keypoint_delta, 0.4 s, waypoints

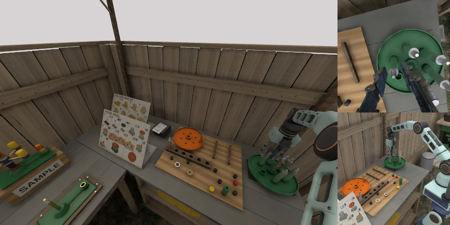R 586 580 404, 1 100 1, 91 0 -41, 36. Base. Camera 727, 0 57 82, 100 0 0

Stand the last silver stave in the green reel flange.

R484423504 B500500500
